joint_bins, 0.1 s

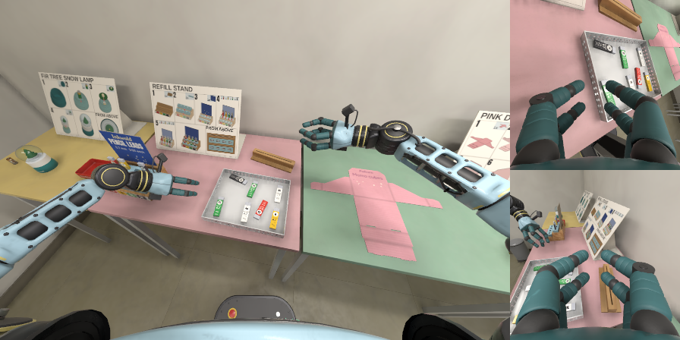R joints 59 64 -63 96 -39 37 -162, 575 -157 249, 43 86 -26, 90 -43 5, 16, tips 19 -16 131, 19 16 131, -19 16 132, -19 -16 131. L joints 7 69 -20 113 96 -51 88, 467 228 95, 34 -63 -70, -42 -77 48, 27, tips 19 22 131, 19 -22 131, -19 -22 131, -19 22 131. Torso joints 738. Base. Head 1 49. Camera 131 1 585, 65 1 -76, 1 -100 0

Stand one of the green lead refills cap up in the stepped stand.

128 128 128 128 128 128 128 37 128 128 128 128 128 128 128 128 128 128 128 128 140 122 119 131 117 112 147 63 128 128 128 128 128 128 128 128 128 128 128 128 128 128 128 128 128 128
